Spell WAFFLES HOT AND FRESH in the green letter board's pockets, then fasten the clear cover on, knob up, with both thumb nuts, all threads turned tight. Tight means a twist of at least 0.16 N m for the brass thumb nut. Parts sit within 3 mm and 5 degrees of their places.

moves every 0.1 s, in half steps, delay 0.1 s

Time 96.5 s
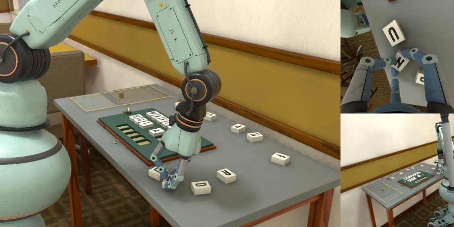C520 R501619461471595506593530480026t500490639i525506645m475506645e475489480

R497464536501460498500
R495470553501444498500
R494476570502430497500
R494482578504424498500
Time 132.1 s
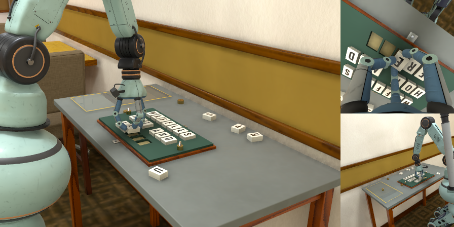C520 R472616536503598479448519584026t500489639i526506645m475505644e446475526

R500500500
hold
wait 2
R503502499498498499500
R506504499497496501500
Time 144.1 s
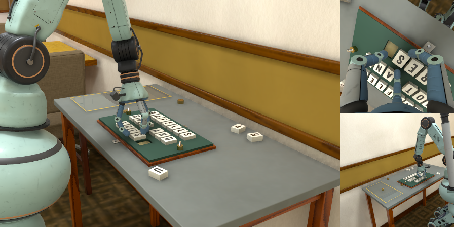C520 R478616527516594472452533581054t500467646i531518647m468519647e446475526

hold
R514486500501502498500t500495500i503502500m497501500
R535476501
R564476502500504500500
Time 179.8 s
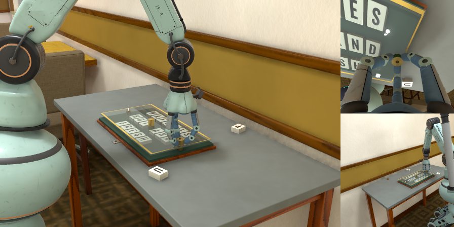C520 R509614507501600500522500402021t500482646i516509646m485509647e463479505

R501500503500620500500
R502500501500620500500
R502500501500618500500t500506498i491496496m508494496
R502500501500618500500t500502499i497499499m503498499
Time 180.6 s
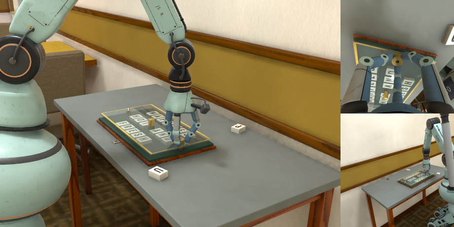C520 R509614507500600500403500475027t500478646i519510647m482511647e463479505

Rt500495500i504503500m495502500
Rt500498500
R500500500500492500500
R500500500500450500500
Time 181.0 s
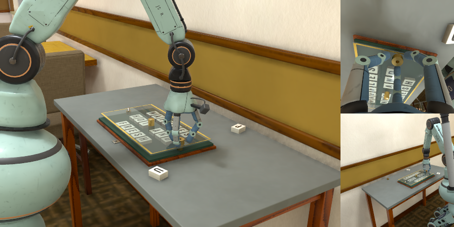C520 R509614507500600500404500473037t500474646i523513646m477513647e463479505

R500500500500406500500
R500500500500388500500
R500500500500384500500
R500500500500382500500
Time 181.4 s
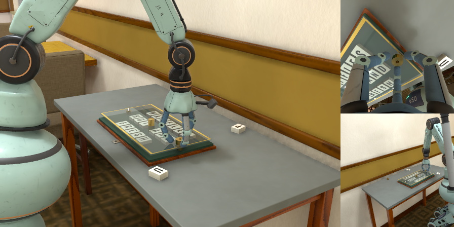C520 R509614507500600500450500413037t500474646i523513647m477513647e463479506

R500500500501380498500
R498500499501382498500
R498500499500382500500
R500500500500380500500
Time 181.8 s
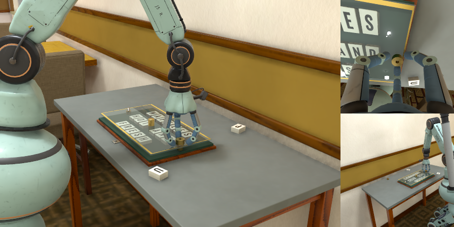C520 R509614507501600500525500403037t500474646i523513647m477513647e463479505

R500500500500382500500
R500500500500382500500
R500500500500380500500
R501500498500382500500
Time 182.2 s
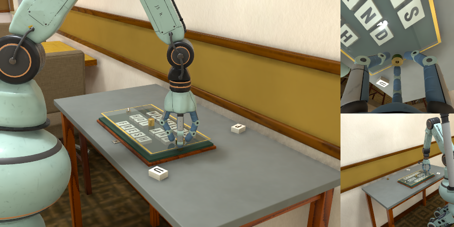C520 R509614507501600501595499469037t500474646i523513647m477513647e463479505

R501500498500382500500
R500500500500380500500
R500500500500380500500
R500500500498380499500
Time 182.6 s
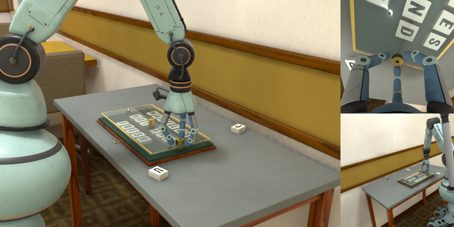C520 R509614507500600501584499554037t500474646i523513647m477513647e463479505

R500500500498380499500
R500500500500382500500
R502500501500382500500
R502500501500380500500
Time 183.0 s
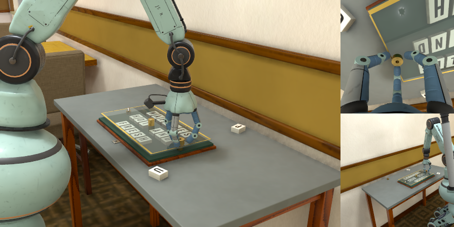C520 R509614507500600501522499598037t500474646i523513647m477513647e463479505

R500500500500382500500
R500500500500382500500
R500500500500382500500t500504500i496498500m505497499
R499500502500382500500
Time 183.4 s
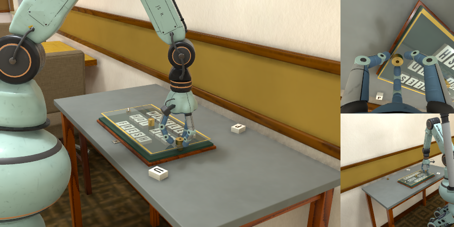C520 R509614507500600500430500571035t500475646i522513647m478513647e463479505

R499500502500398500500t500504500i496498500m505497500
R500500500500480500500t500504500i496498500m504498500
R501500498500568500500t500504500i496498500m504498500
R501500498500612500500t500504500i496498500m504497500
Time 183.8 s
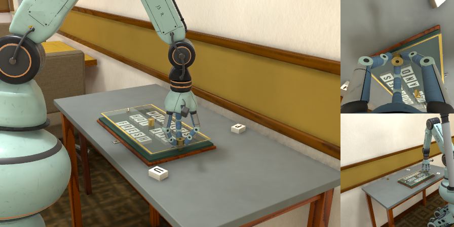C520 R509614507500600500418500558024t500480646i518510647m483510647e463479505

R500500500500620500500t500504500i499500500m500499500
R500500500500620500500t500502499i495498498m504496498
R500502500500620500500t500505497i490496495m508494495
R500502500500618500500t500509495i487494493m512492493
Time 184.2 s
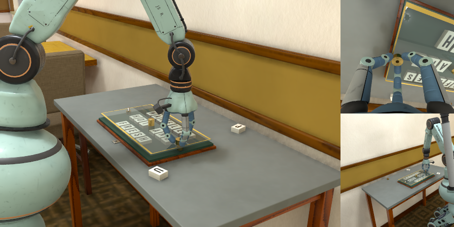C520 R509614507500600501494499600022t500481646i517509647m485510647e463479505

R500500500500618500500i488494494
R498500499500620500500
R500500500500618500500t500508497
R500500500500622500500
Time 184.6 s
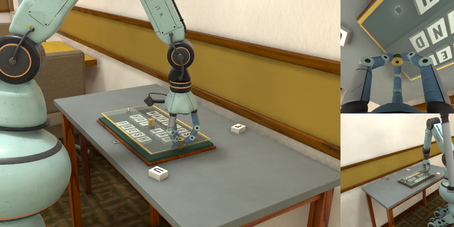C520 R509615507501600500574499567020t500482646i516509646m485510646e463479505

R500500500502620501500
R499500502502618501500
R499500502500620500500
R499500502500620500500
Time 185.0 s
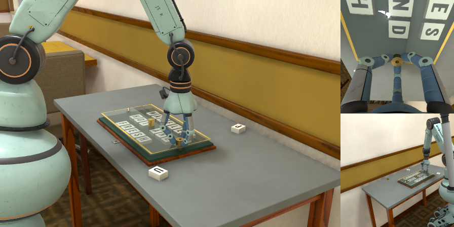C520 R509615507501600500599499484021t500482646i516508646m485509646e463479505

R499500502500618500500
R500500500500620500500
R500500500500622500500
R500500500500620500500
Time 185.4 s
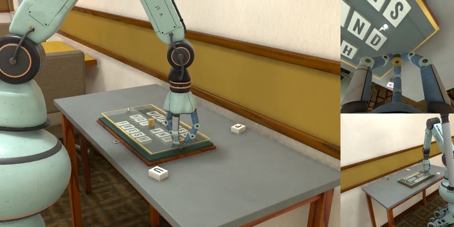C520 R509615507501600500550500413021t500482646i516509646m485510646e463479506

R499500502500618500500
R499500502500618500500i489495495m510492494
R500500500500620500500
R500500500500620500500
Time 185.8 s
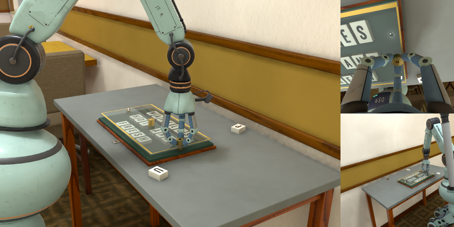C520 R509615507500600500465500406020t500482646i516509646m485509646e463479506

R502500501500622500500t500506497i491497496m508494496
R502500501500618500500t500502499i497499499m503498499
R500500500500610500500t500499500i501500500m499501500
R500500500500570500500t500497500i503501500m497502500
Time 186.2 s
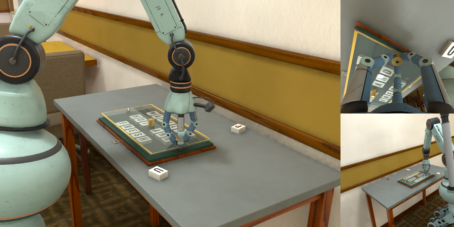C520 R509615507500600500405500467023t500481646i517509646m484510646e463479506

R500500500500524500500t500495500i504503500m496502500
R500500500500504500500t500493500i505504500m494503500
Rt500495500m495502500
R500500500500492500500t500498500i502502500
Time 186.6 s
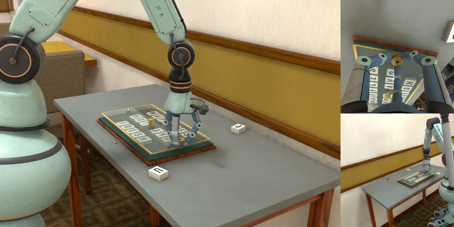C520 R509615507500600500402500478035t500474646i522512646m479513646e463479505

R500500500500450500500
R500500500500406500500
R500500500500386500500
R500500500500380500500
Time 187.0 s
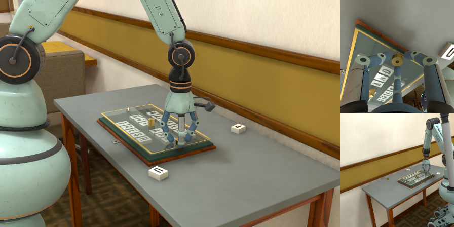C520 R509615507500600500430500429037t500474646i523513646m477514646e463479506

R500500500500380500500
R500500500501380498500
R500500500501382498500
R500500500500382500500
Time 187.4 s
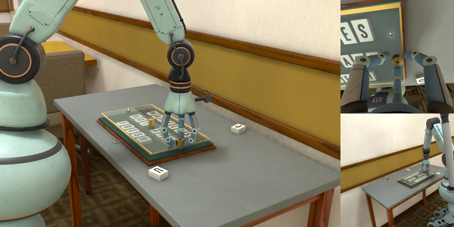C520 R509615507501600500512500401037t500474646i523513646m477514646e463479506

R500500500500380500500
R500500500500382500500
R500500500500382500500
R500500500500382500500
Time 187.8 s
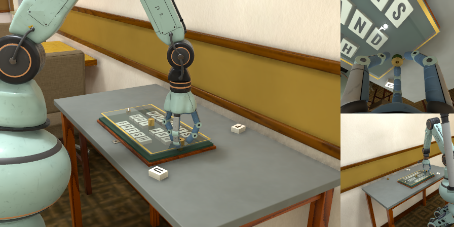C520 R509615507501600501585500447037t500474646i523513646m477514646e463479505

R501500498500382500500
R501500498500380500500
R500500500500380500500
R500500500500380500500
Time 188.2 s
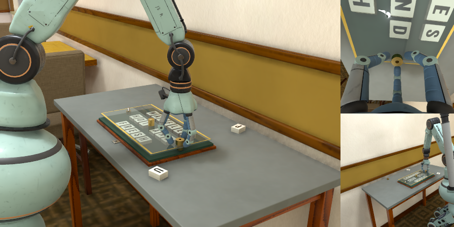C520 R509615507501600501595499532037t500474646i523513646m477514646e463479505

R500500500500380500500
R500500500500380500500
R500500500500380500500
R500500500500380500500
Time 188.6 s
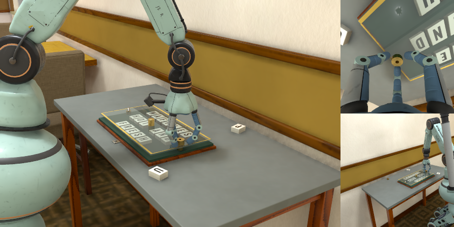C520 R509615507500600501534499594037t500474646i523513646m477514646e463479505

R500500500501382498500
R500500500501378498500
R500500500498380499500
R500500500498380499500t500504500i496498500m504497500
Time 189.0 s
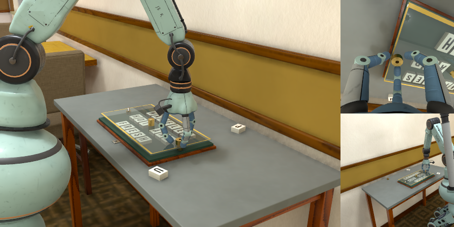C520 R509615507500600500448500586037t500474646i523513646m477514646e463479505

R500500500500380500500
R500500500500398500500t500504500i496498500
R500500500500480500500t500504500i496497500m504498500
R500500500500568500500t500504500i496497500m504498500
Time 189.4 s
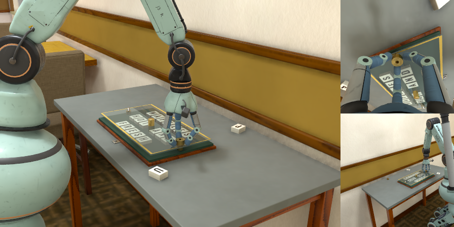C520 R509615507500600500409500542027t500479646i518511647m482511646e463479505

R500500500500610500500t500504500i496497500m504498500
R500500500500620500500t500502500i499500500m502499500
R500500500500622500500t500502499i495499498m504497498
R500500500500620500500t500506497i490496495m508494495
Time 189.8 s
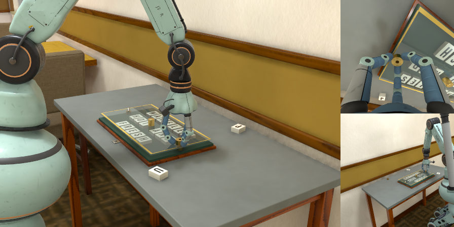C520 R509615507500600500473500596023t500481647i517509647m484511647e463479505

R500500500500618500500t500509496i487494494m511492494
R500500500500620500500
R500498500500620500500i488495494
R500498500500618500500
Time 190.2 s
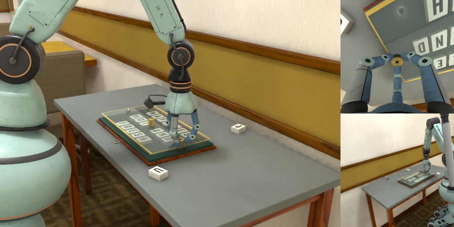C520 R509615507501600500558499582021t500482646i516508646m485510646e463479505

R500498500500620500500
R500498500502620501500
R500498500502618501500
R500498500500618500500
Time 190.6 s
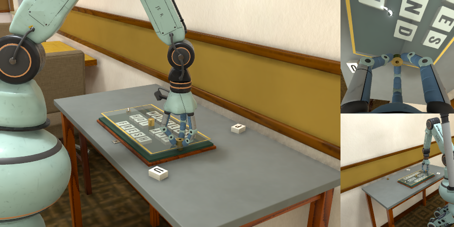C520 R509615507500600501600500507021t500482646i516508646m484510646e463479505

R500498500498620499500
R500498500500620500500
R500498500500620500500
R500498500500618500500
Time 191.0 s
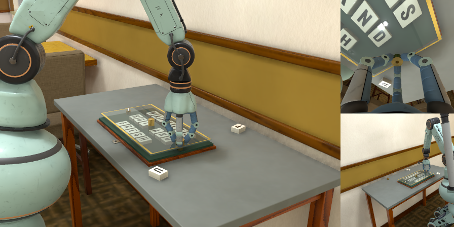C520 R509615507501600500575500434021t500482646i516508646m484510646e463479505

R499498502500618500500
R499498502500620500500
R500498500500618500500
R500498500500620500500m510492494
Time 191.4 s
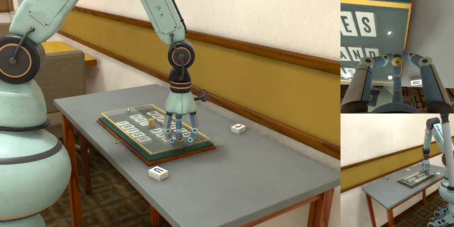C520 R509615507500600500486500401021t500482646i516509646m484510646e463479506

R500498500500620500500
R500498500500620500500t500506497i491496496m507494496
R499498502500618500500t500502499i497499499m503498499
R499498502500612500500t500499500i501501500m499501500
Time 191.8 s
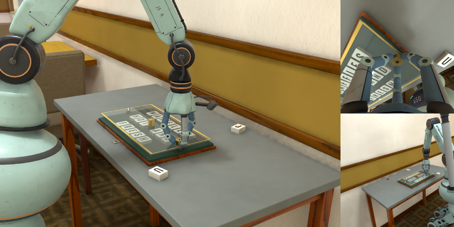C520 R509615507500600501414500449021t500481646i517509647m484510646e463479505

R500498500500572500500t500497500i502502500m497502500
R500498500500526500500t500495500i503503500m495502500
Rt500494500i505504500m494502500
hold
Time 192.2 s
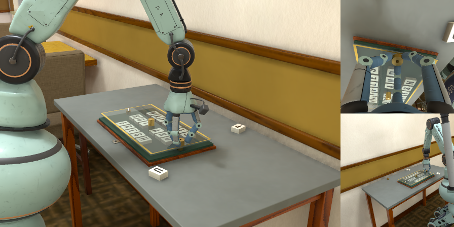C520 R509614507500600501402501479031t500476646i520512647m480512646e463479505

hold
R500502500498452499500
R500502500498406499500
R500500500500386500500
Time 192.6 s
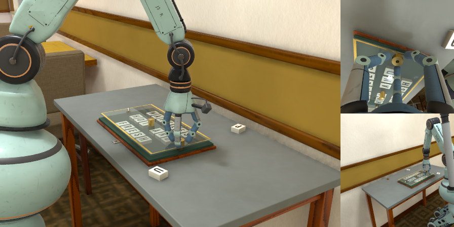C520 R509615507501600500415501447037t500474646i523513647m477513647e463479506

R498500499500386500500
R498500499500386500500
R500500500500386500500
R500500500500386500500
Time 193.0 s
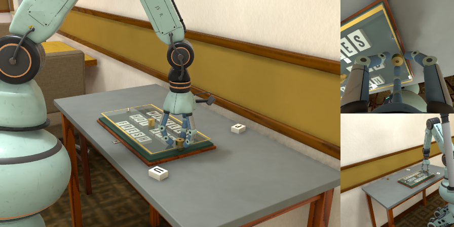C520 R509615507501600500474500403037t500474646i523513647m477513647e463479506

R500500500500386500500
R500500500500386500500
R500500500500384500500
R500500500500386500500
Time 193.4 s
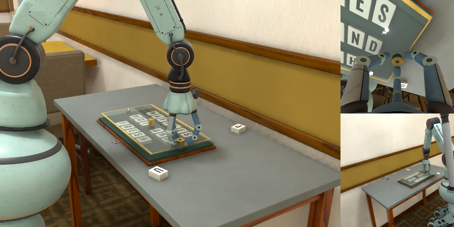C520 R509615507501600500564500423037t500474646i523513647m477513647e463479506

R500500500500386500500
R501500498500386500500
R501500498500384500500
R500500500500386500500
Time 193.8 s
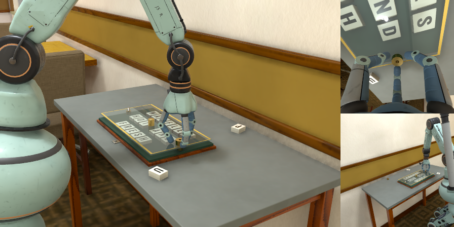C520 R509615507501600501600499499037t500474646i523513647m477513647e463479505

R500500500500386500500
R500500500500386500500
R500500500500386500500
R500500500500384500500
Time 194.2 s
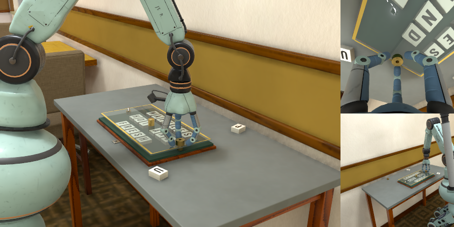C520 R509615507500600501567499574037t500474646i523513647m477513647e463479505

R502500501498386499500
R502500501498388499500
R500500500500386500500
R500500500500386500500
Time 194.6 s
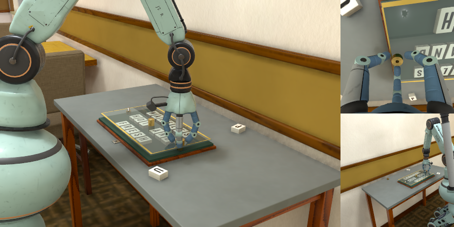C520 R509615507500600500488500599037t500474646i523513647m477513647e463479505

R500500500500384500500t500504500i495497500m504497500
R500500500500386500500
R500500500500402500500t500504500i495497500m504498500
R500500500500482500500t500504500i495497500m504498500
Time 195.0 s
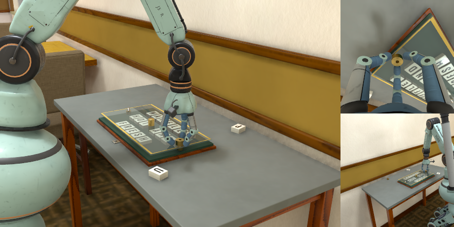C520 R509615507500600500420500559028t500478646i519511647m481511647e463479505

R500500500500566500500t500504500i495497500m504498500
R500500500500608500500t500504500i495497499m504498500
R500500500500616500500t500501500i497499499m501499499
R500500500500614500500t500503498i492497496m506496497
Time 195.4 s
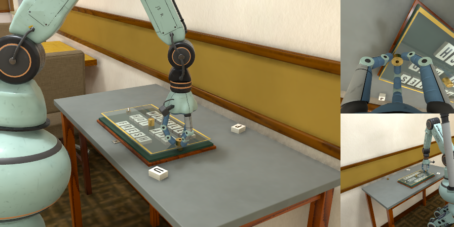C520 R509615507500600500471500596023t500480647i517509648m483510647e463479505

R500500500500614500500t500507497i488495494m510493495
R500500500500616500500t500509496i486494493m512492494
R500500500500616500500m511493494
R500498500500614500500
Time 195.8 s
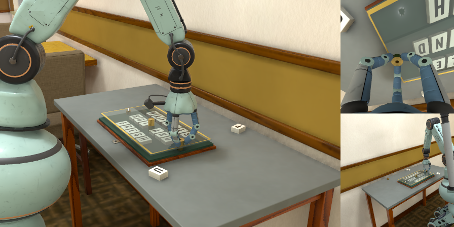C520 R509615507501600500553499584021t500481646i516508647m484509646e463479505

R500498500500614500500
R500500500500616500500
R498498499500616500500
R498498499500616500500
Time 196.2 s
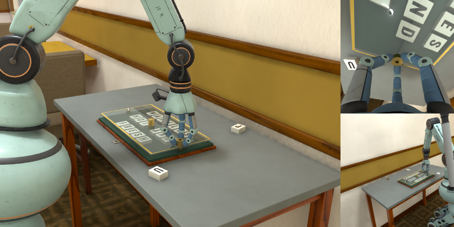C520 R509615507501600500599499514021t500481646i516508647m484509646e463479506

R498498499500612500500
R500498500500614500500
R500498500500616500500
R498498499501614498500
